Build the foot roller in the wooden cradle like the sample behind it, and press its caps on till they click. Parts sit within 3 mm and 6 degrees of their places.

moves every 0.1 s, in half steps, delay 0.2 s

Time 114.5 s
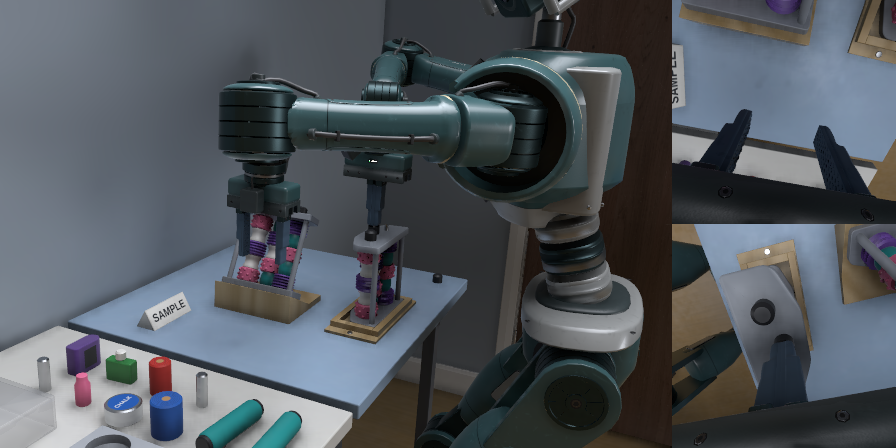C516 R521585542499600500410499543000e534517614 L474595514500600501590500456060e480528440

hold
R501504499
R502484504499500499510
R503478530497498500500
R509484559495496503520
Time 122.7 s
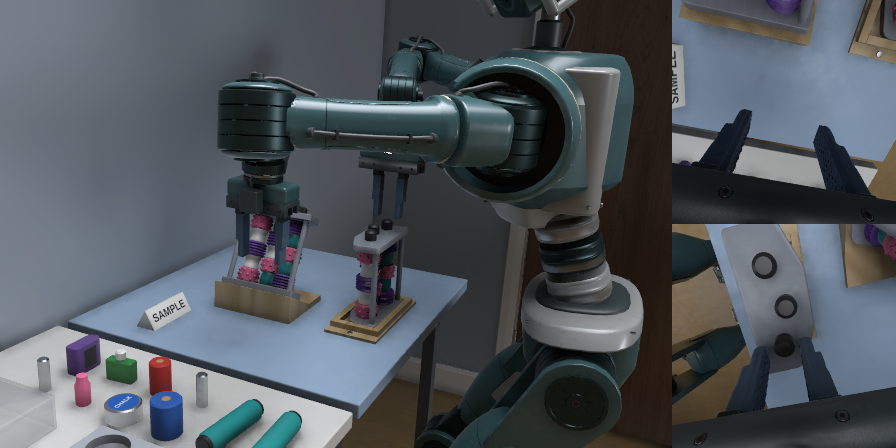C516 R527584549499600499410500543029e541515622 L473595514500600501590500456060e480527440

R499500501499500501471
hold
hold
hold
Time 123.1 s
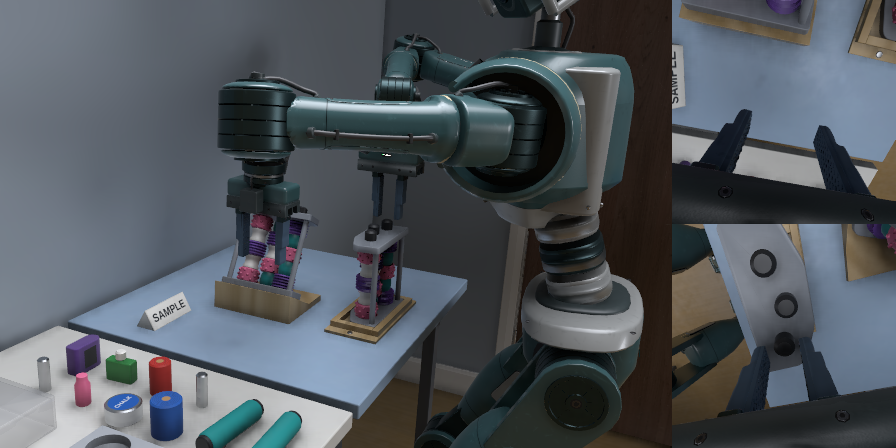C516 R527584549500600500410500543022e541515622 L473595514500600501590500456060e480527440

hold
hold
R500502500
R500508500
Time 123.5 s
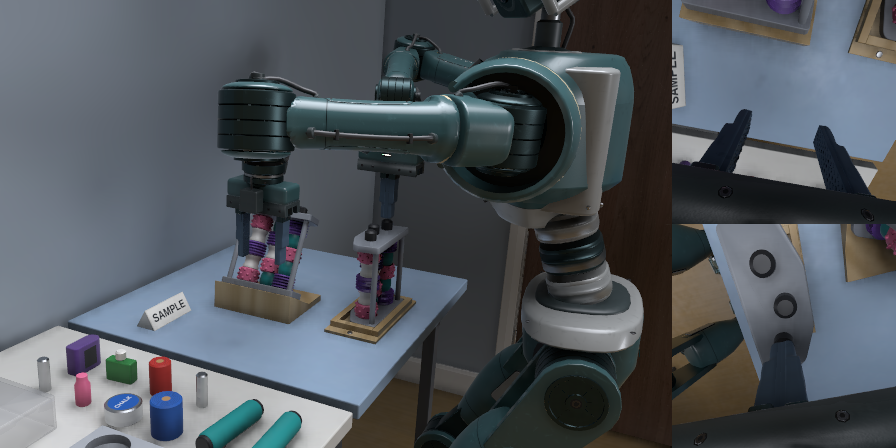C516 R527584549500600500410500543000e541515622 L473595514500600501590500456060e480527440

R500514500
R501516499
R501518499
R500524500
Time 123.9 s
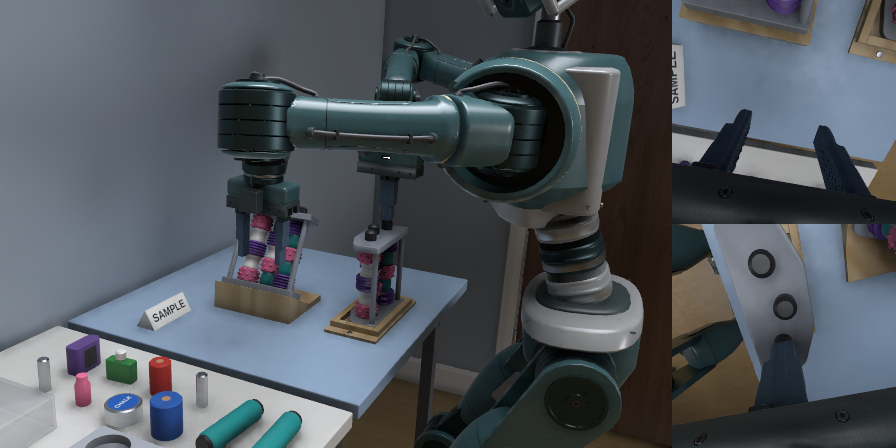C516 R527585549500600500410500543000e541516622 L473595514500600501590500456060e480527440

R500528500
R501528499
R501528499500500497500
hold
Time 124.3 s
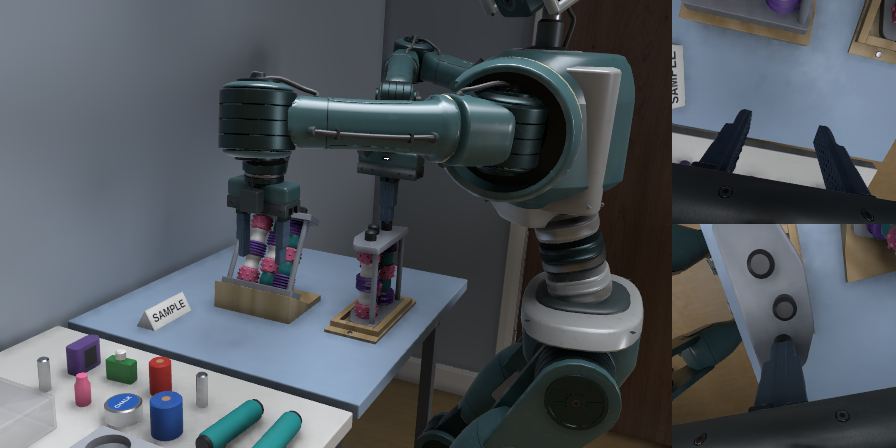C516 R527585549499600500410499543000e541516622 L474595514500600501590500456060e480527440

hold
R501504499
R500482503499500499540
R497468521
